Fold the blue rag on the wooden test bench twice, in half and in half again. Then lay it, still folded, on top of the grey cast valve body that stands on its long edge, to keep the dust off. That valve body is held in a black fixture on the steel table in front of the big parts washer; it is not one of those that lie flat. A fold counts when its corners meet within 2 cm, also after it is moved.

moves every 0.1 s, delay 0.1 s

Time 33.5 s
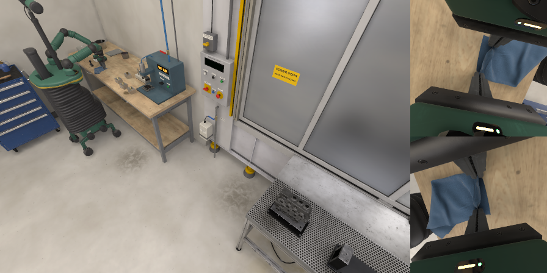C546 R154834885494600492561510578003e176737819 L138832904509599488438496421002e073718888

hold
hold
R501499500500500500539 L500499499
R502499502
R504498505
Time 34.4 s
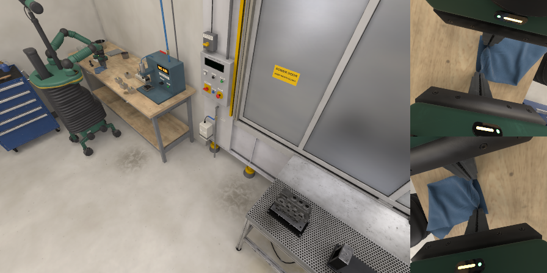C546 R156833888494599492561510578007e174739821 L138832904508599488438496421002e073718888

R500502499
R499502499
R500502499
R500501499
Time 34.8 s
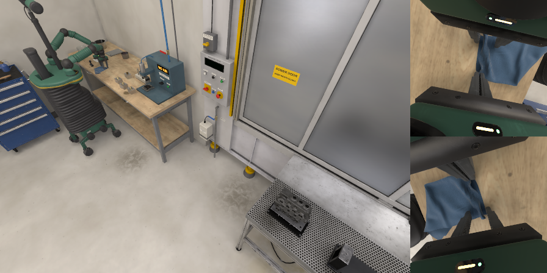C546 R157834889494600492561510578042e174740821 L138832904508599488438496421002e073718888

hold
hold
R500501499500500501490
R501501499500500501490
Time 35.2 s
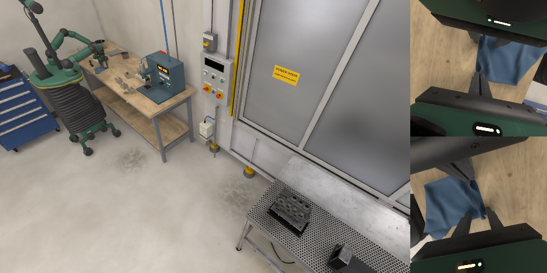C546 R157834889494600492561509578042e174740821 L138832904508599488438496421002e073719888

R500500498500500500490
R499500497500500500490
R498500497500500500490
R498500496500500500490
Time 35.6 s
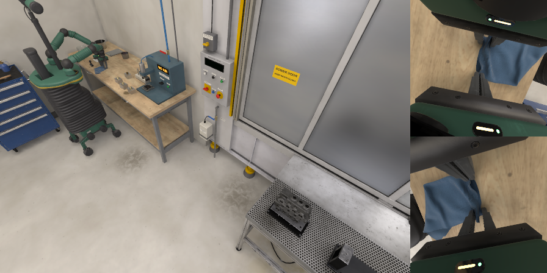C546 R157834889494600493561509578022e174740821 L138832904508599488438496421002e073719888

R497500495500500500493
R497500495500500500494
R497500495
R497500495
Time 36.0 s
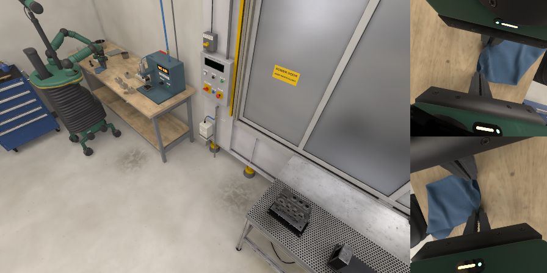C546 R156835888494600493561509578008e174739821 L138832904508599488438496421002e073719888

R498500496
R499499497
R499495497501500501500 L499496499
R499489497502500501500 L499494498
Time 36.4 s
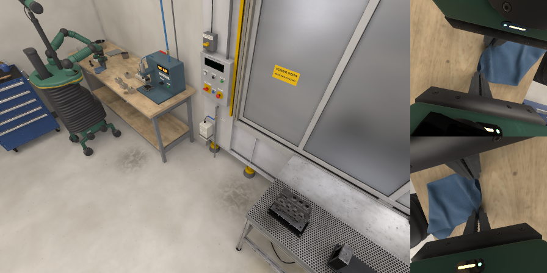C546 R155834887494600493561509578008e175738820 L138832904508599488438496421002e073719888

R499484497502500500500 L499489497
R498481497502500499500e504492494 L498484496
R498480497502500499500e503490494 L497481496
R499481497502500499500e502489494 L498483496
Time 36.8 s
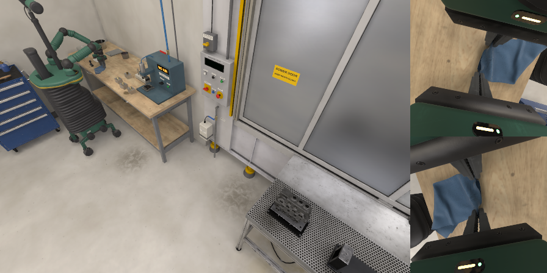C546 R155829886494600495561507579007e176734818 L138828903509599488439496421002e072716887

R499488498502500499500 L499489497
R500495498
hold
hold
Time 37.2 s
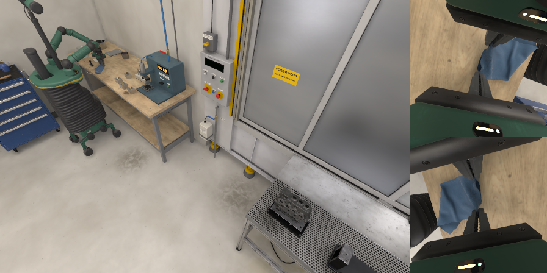C546 R154824886496600498561504579007e177730816 L137824902508599488438496421002e071713885

hold
R499491498501500501500 L499489497502500501500
R499482496503500502500 L498478496503500502500
R500473495503500501500 L498468494503500501500
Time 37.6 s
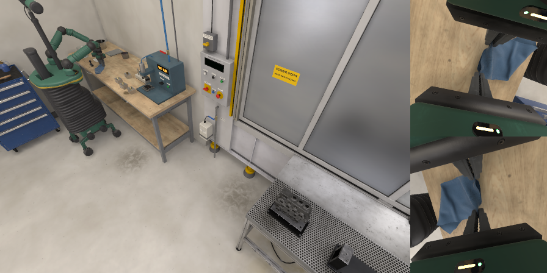C546 R154823886495600498561505579007e177730815 L137823902508599489439496421002e071712885

R500468495502500500500 L498462492502500500500
R500463496502500499500 L499457493502500499500
R503460497502500498500e499482490 L500455494e489482487
R504458498e498485492 L502454496e491486489
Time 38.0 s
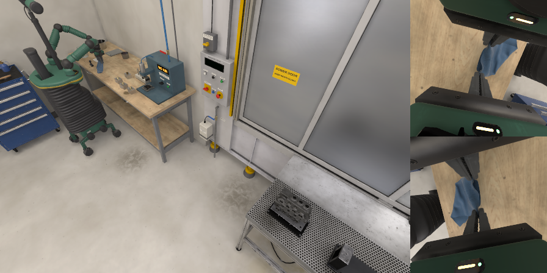C546 R154811884495600502561501579007e178721810 L137808900508599493438499421002e068702878

R505458500e496487495 L504455498500500500500e495488490
R507457502e494488497 L506456500e498491491
R508457503e493490499 L507457502
R507459503e492492501 L508458503
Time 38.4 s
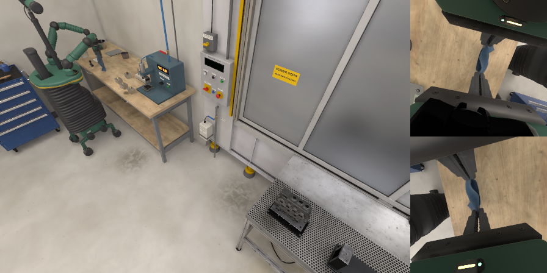C546 R157793885496600504561500579007e177714806 L138789900508599494439500421002e065696873

R507461503e492494503 L508461504
R507465503 L507465503
R507470503 L506470503
R505477502 L505477502
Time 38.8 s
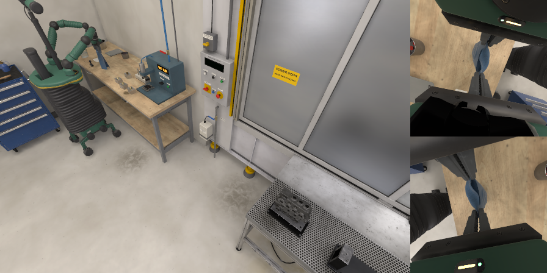C546 R160777887496600503561500579007e174711807 L141773902508599493439500421002e066694870

R503483501 L503484501
R502491500 L501491500
R500496499
hold
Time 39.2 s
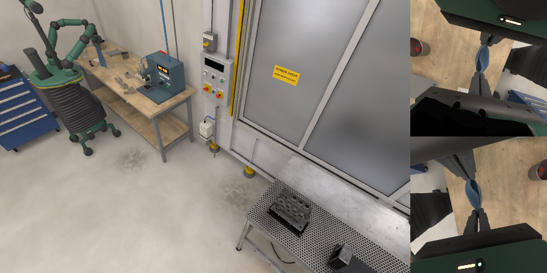C546 R162770888496600503561500579007e171710808 L143766903508599493439500421002e068694870

hold
hold
hold
hold
